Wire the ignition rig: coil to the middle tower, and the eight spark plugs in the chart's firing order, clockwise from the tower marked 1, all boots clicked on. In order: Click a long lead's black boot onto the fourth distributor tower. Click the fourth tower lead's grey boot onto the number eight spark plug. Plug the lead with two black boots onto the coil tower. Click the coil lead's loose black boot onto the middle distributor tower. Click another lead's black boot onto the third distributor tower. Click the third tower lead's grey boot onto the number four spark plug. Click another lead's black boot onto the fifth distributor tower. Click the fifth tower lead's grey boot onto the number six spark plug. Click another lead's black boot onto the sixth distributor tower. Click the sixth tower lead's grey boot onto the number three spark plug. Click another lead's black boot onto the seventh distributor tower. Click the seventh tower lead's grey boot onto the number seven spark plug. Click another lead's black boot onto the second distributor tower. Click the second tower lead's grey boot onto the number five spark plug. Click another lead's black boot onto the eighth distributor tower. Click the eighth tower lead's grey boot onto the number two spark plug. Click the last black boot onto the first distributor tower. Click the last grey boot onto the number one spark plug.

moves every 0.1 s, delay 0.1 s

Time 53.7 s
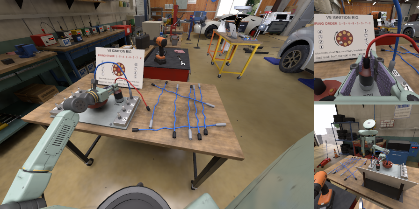C541 R433587393533519592594501466018e407604251 E471541

hold
hold
hold
hold
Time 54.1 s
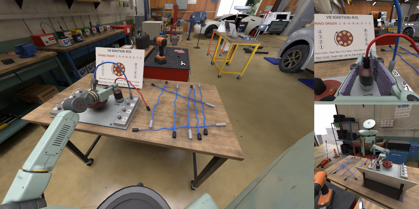C541 R433587393533519592594501466018e407604251 E471541

hold
hold
hold
hold
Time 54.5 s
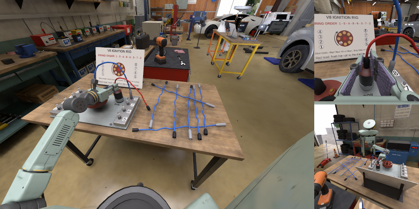C541 R433587393533519592594501466018e407604251 E471541

hold
hold
hold
hold
